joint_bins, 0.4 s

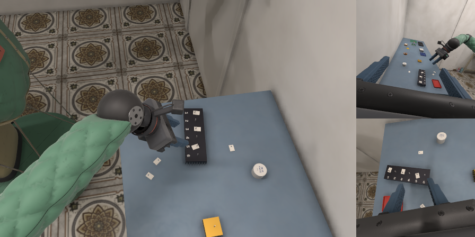R joints -12 106 21 134 -99 56 45, 634 -393 141, 60 12 -79, 20 -98 -1, 50. L joints 66 26 -36 92 120 -63 138, 828 -4 313, -6 -100 -7, -100 7 -3, 110. Torso joints 443. Camera 544 -732 778, 13 51 -85, 98 -17 5

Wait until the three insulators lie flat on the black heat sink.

132 125 127 129 129 132 126 116 128 128 128 128 128 128 128 255 128
